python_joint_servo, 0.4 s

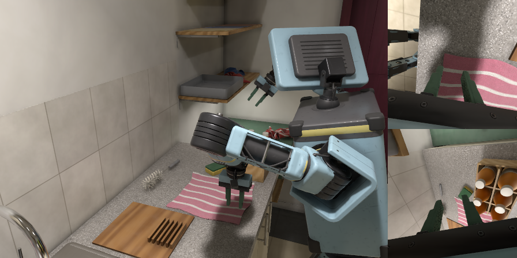R joints 80 93 -35 123 100 -80 112, 391 -415 1230, 56 19 -81, -80 -14 -59, 37. L joints 133 29 -128 133 -85 57 4, 313 131 993, 0 0 -100, 100 1 0, 36. Torso joints 492. Base. Camera 43 1053 1659, 39 -85 -36, -91 -41 -2
right.servo_j([1.403, 1.632, -0.617, 2.142, 1.750, -1.398, 1.948])
right.gripper.move(0.037)
left.servo_j([2.325, 0.499, -2.235, 2.315, -1.476, 0.987, 0.073])
left.gripper.move(0.036)
torso.move(0.492)
base.move(0.000, 0.000, 0.000)

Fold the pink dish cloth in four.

right.servo_j([1.715, 1.447, -0.924, 2.104, 1.745, -1.371, 1.989])
left.servo_j([2.329, 0.500, -2.233, 2.317, -1.474, 0.989, 0.073])
